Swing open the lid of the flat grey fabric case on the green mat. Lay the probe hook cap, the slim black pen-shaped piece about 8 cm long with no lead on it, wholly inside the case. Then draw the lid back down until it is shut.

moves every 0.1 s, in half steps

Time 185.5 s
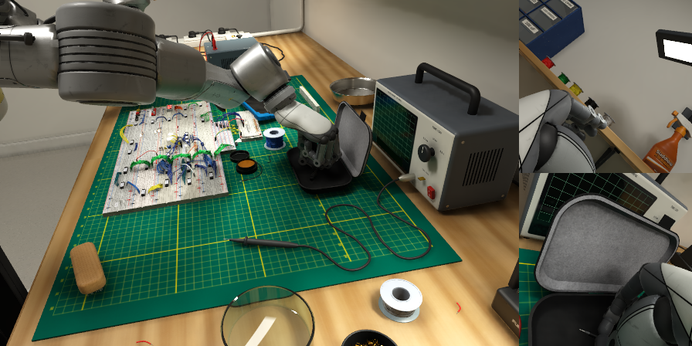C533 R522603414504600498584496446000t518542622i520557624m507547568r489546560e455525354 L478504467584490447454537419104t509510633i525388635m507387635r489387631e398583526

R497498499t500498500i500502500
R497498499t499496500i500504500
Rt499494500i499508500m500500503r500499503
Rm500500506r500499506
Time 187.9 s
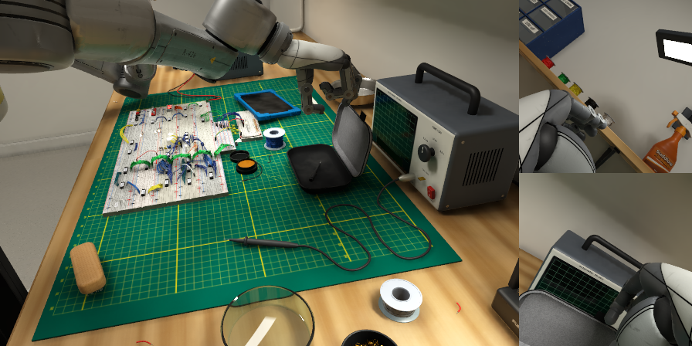C533 R529568407526596504596474503017t516527622i517574624m507547580r489543571e447507329 L478504467584490447454537419104t509510633i525388635m507387635r489387631e398583526

R511502488500468485500t499493500i499506500
R515506487500466485500t499492500i499508500
R521506487500468487500i499506499
R535510491501474489500i500503499
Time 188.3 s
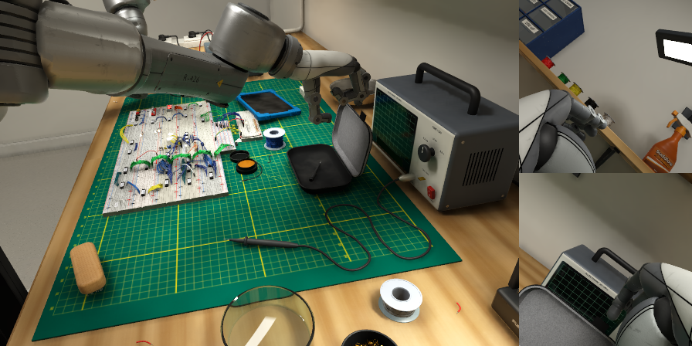C533 R533569405533594510590465525029t515520622i516582624m507547580r489543571e444511321 L478504467584490447454537419104t509510633i525388635m506387635r489387631e398583526

R547508498499480492500e507518510
R549508503t500499500e515512527
R542502506501496497500e515512529
R523502505
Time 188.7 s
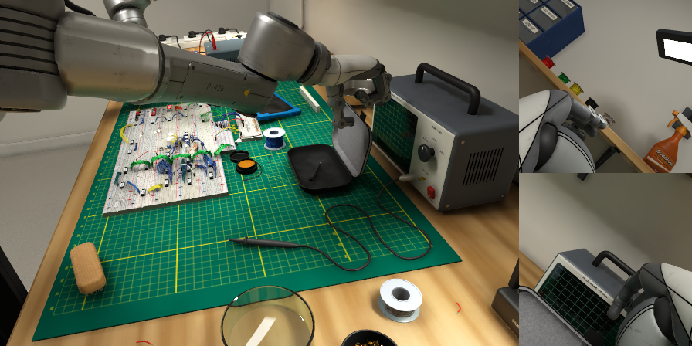C533 R543571405535593512587463531030t514519622i517583623m507547580r489543571e446514324 L478505467584490447454537419104t509510633i525388635m507387635r489387631e398583526

hold
hold
hold
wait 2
R497498503
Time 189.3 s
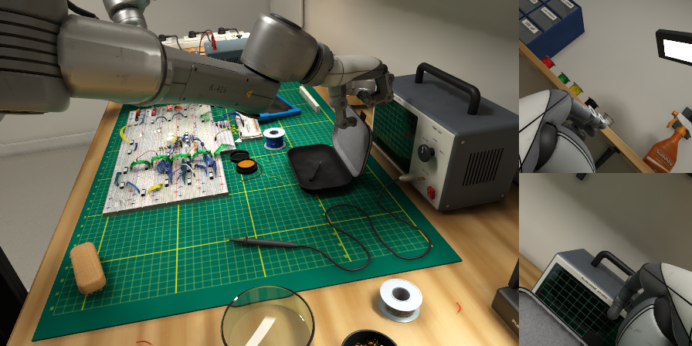C533 R543571405535593513587462531030t514519622i517583623m507547580r489543571e446514325 L478504467584490447454537419104t509510633i525388635m507387635r489387631e398583526

hold
R497498503
hold
hold
hold
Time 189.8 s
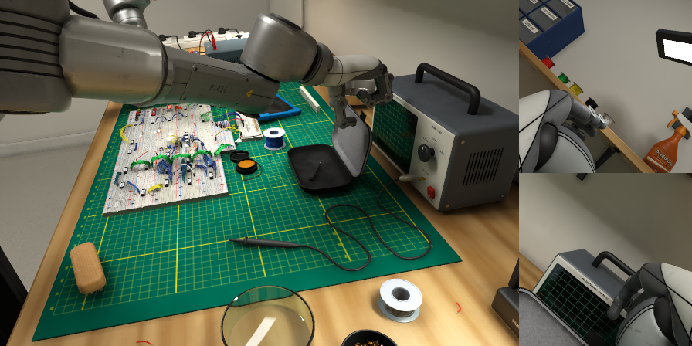C533 R543571406535593513587462531030t514519622i517583623m507547580r489543571e446514325 L478504467584490447454537419104t509510633i525388635m507387635r489387631e398583526

R500514500
R502530499
R495536497
R482524495
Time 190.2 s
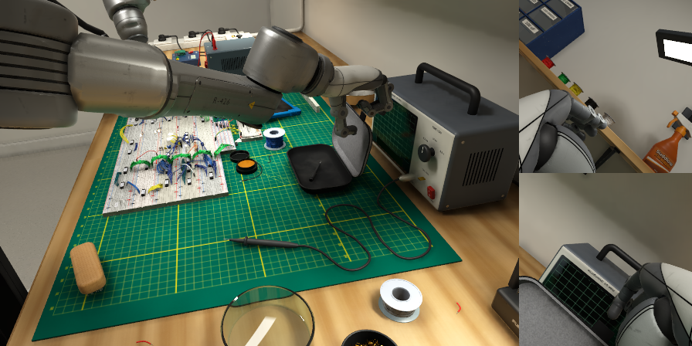C533 R543576406535593513587463531030t514519622i517583623m507547580r489543571e447518325 L478505467584490447454537419104t509510633i525388635m506387635r489387631e398583526

R460504494
R441486492500500500500e484488469
R428484491e481480466
R426492492
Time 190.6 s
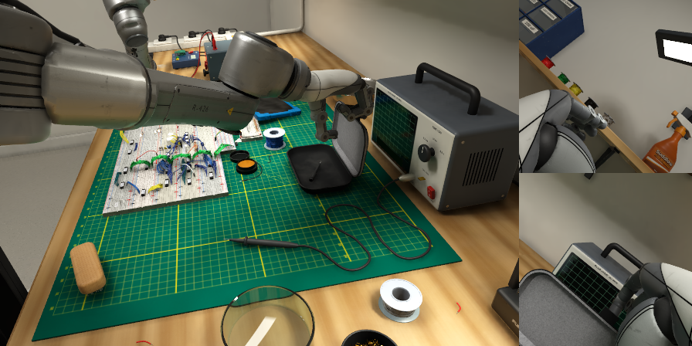C533 R533576404536593513587462531030t514519622i517583623m507547580r489543571e443517318 L477504467584490447454537419104t509510633i525388635m507387635r489387631e398583526

R429508495
R433522500
R444540507501500497500
R455554510502500493500
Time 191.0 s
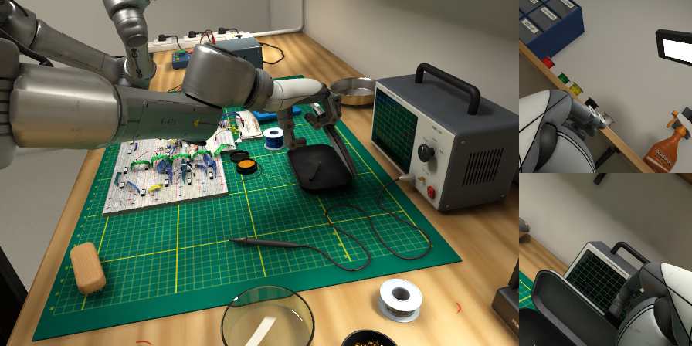C533 R520580404537592513587461531030t514519622i517583623m507547580r489543571e439521313 L478504467584490447454537419104t509510633i525388635m507387635r489387631e398583526

R468566510502500493500e497560499
R477564505502500493500e499560504
R482554504502500493500e496552501
R483538499503500495500e496536499
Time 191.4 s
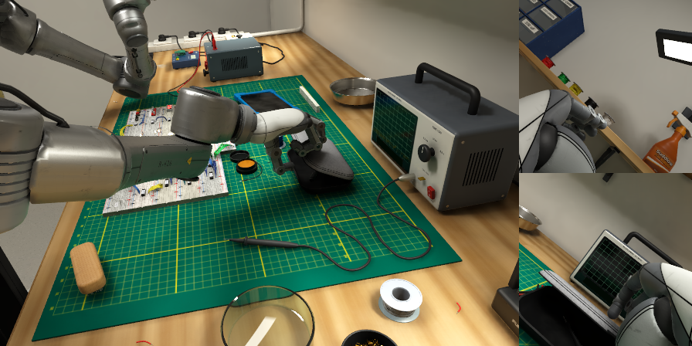C533 R515593405541590514585456530030t514519622i517583623m507547580r489543571e439532312 L478504467584490447454537419104t509510633i525388635m507387635r489387631e398583526

R480528498
R479522498
R485512500
hold
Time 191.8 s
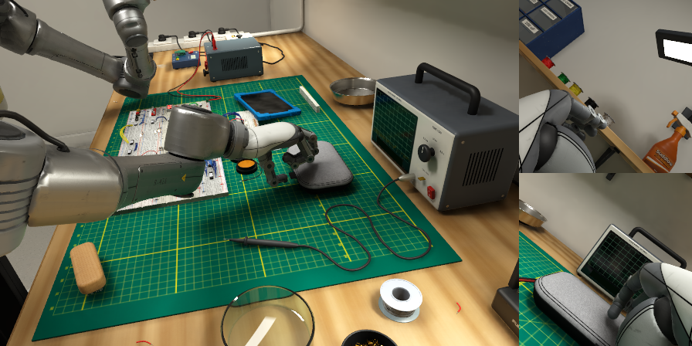C533 R511598405542589515584455530030t514519622i517583623m507547580r489543571e437536311 L478504467584490447454537419104t509510633i525388635m507387635r489387631e398583526

hold
hold
R483472499t500497502i500503503
R467444496t500498502i500502502
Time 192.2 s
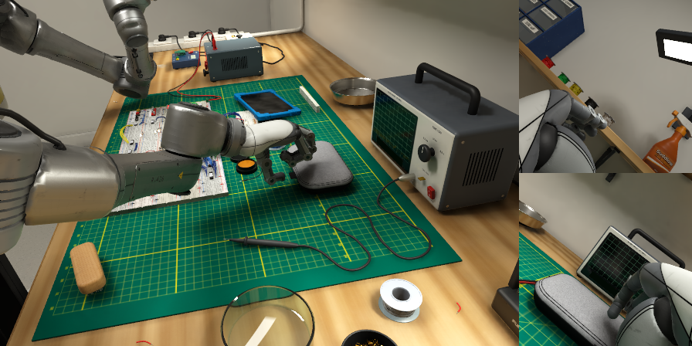C533 R509595404542589515584455530032t514517623i516585625m507547580r489543571e437535310 L478505467584490447454537419104t509510633i525388635m506387635r489387631e398583526

R457418491t499495505i500504505e488448476
R455408489t500498502i500501501e486438475
R457406489t499495503i500503504e483434474
R459414490t500499501i500501501e482440476
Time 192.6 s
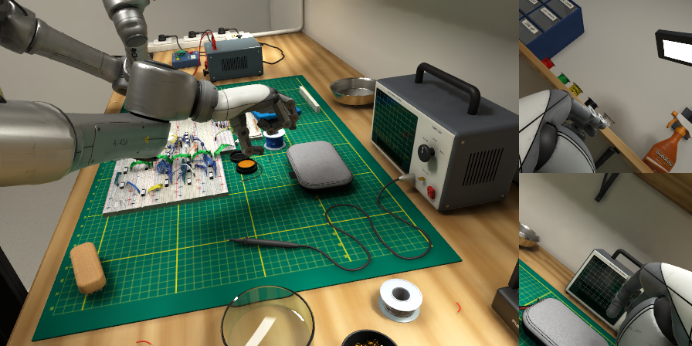C533 R501577402542589515584455529038t513513627i516588629m507547580r489543571e434523305 L477504467584490447454537419104t509510633i525388635m507387635r489387631e398583526

R466432492t499496504i500504504e484456484
R475448495t498493506i500506506e488470489
R487472498t498492505e496482493
Rt498492503i500508503e501496502
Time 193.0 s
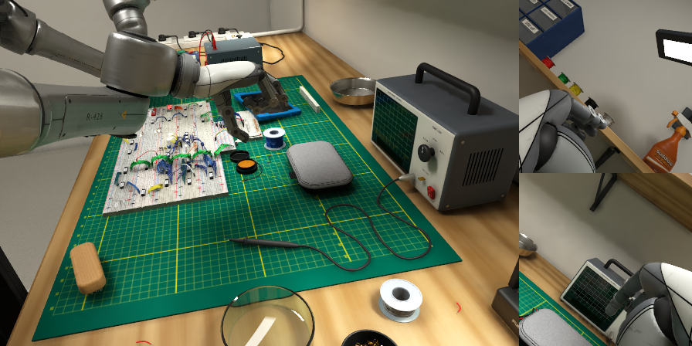C533 R496568401542589515584455530049t511506633i516595635m507547580r489543571e431516301 L478504467584490447454537419104t509510633i525388635m507387635r489387631e398583526

Rt498491501i500511501
Rt498490500i500509501
Rt498490500i500510500
Rt499492499i500508499
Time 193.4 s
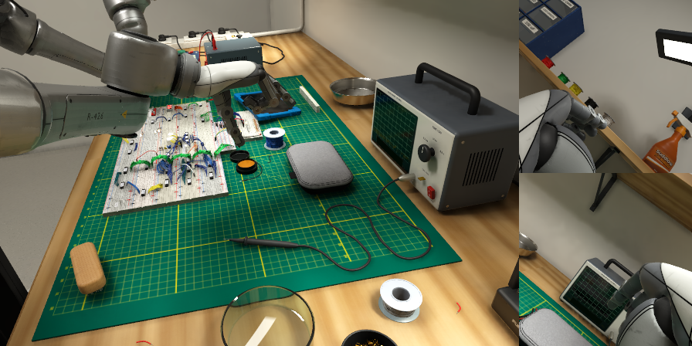C533 R497568401542590515584455530068t509493634i516608635m507547580r489543571e431516302 L478504467584490447454537419104t509510633i525388635m507387635r489387631e398583526

Rt499495499
hold
hold
hold
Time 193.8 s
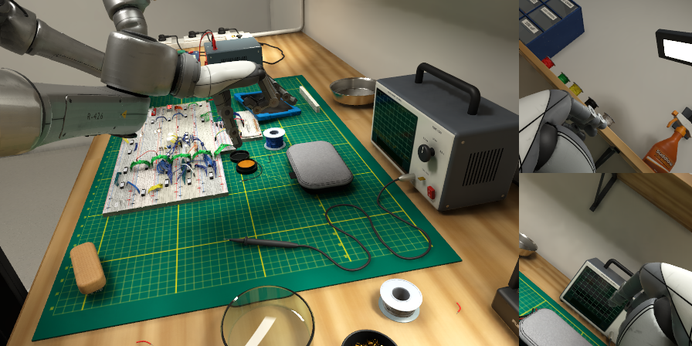C533 R497568401542590515584455530072t509490633i516610635m507547580r489543571e431516302 L478504467584490447454537419104t509510633i525388635m507387635r489387631e398583526

hold
hold
hold
hold
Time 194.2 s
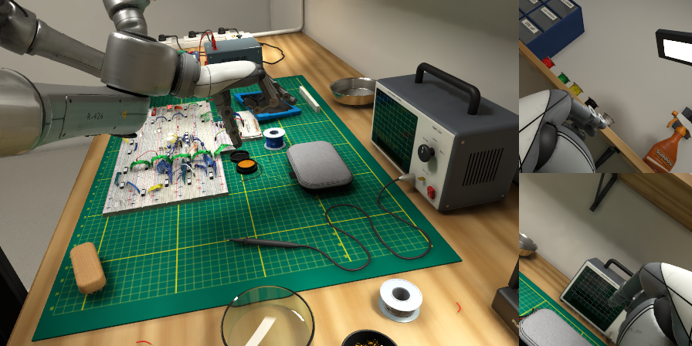C533 R497568401542590515584455530072t509490633i516610635m507547580r489543571e431516302 L478504467584490447454537419104t509510633i525388635m507387635r489387631e398583526

done
